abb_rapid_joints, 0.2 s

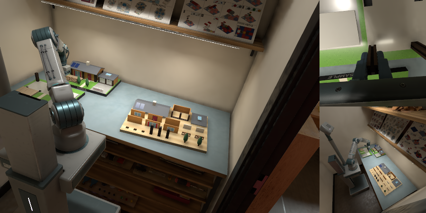R joints -54 51 -24 77 26 58 23, 524 401 84, -5 4 -100, -1 100 4, 16. Torso joints 546. Base. Camera -572 -520 854, 82 17 -55, 29 -94 15
MoveAbsJ [-53.6,50.6,-23.6,77.4,25.5,57.9,22.7], vmax, fine, tool0;
g_MoveTo 15.6;
Set_torso [546.3];
Set_base [0.0,0.0,0.0];

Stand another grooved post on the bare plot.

MoveAbsJ [-52.6,51.1,-23.1,76.6,26.0,58.1,22.0], vmax, fine, tool0;
g_MoveTo 0.5;
Set_base [-0.1,0.0,0.0];
